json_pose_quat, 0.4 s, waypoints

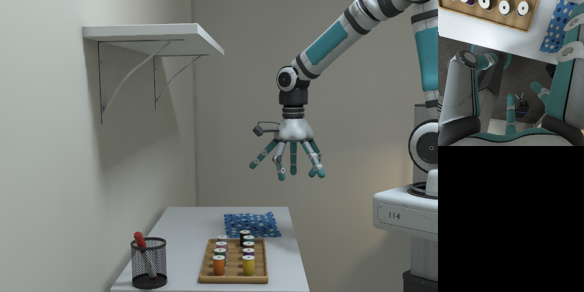R 90 -399 1164, 0 0 -100, -100 -9 0, 84, tips 0 -50 146, 113 -37 129, 29 41 146, -30 41 146, -112 -37 130. Camera 1167 538 1410, -65 -75 -12, -75 66 -2
{"arm": {"position": [0.090, -0.399, 1.164], "rotation": [0.001, -0.738, 0.675, -0.001], "gripper": 0.084, "thumb": [0.000, -0.050, 0.146], "index": [0.113, -0.037, 0.129], "middle": [0.029, 0.041, 0.146], "ring": [-0.030, 0.041, 0.146], "little": [-0.112, -0.037, 0.130]}}

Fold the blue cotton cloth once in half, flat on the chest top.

{"done": true}
